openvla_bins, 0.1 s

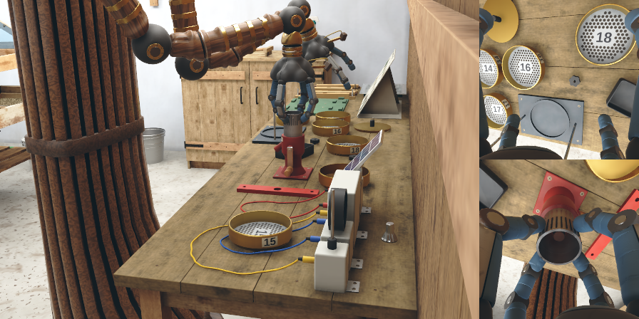R 163 -137 1666, 4 96 29, -61 26 -75, 56, tips 0 -38 179, 38 0 179, 0 38 179, -38 0 179. L 321 -280 1955, 43 80 42, 43 23 -88, 195, tips 0 110 179, 110 0 179, 0 -110 179, -110 0 179. Camera 555, -4 -96 -29

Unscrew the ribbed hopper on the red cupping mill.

128 128 128 128 128 128 51 128 135 125 119 128 124 128 119 124 138 128 124 128 128 128 128 128 128 255 128 128 128 128 128 128 128 128 128 128 128 128
